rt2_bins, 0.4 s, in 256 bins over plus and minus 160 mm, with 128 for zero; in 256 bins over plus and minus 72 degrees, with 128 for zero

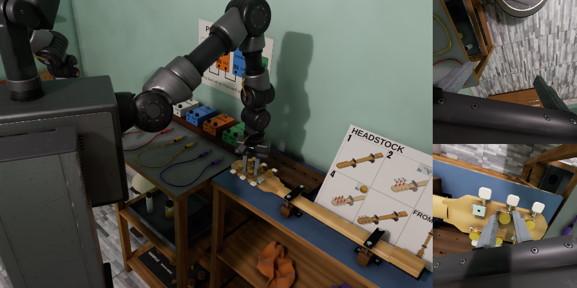R 164 -608 92, -1 0 -100, 59 81 0, 28. L 454 -52 211, 0 0 -100, 0 100 0, 110. Base. Camera -745 -138 829, 79 -30 -53, -33 -94 3

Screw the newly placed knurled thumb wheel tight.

0 128 128 128 128 128 182 190 128 128 128 128 128 128 0 128 128 128
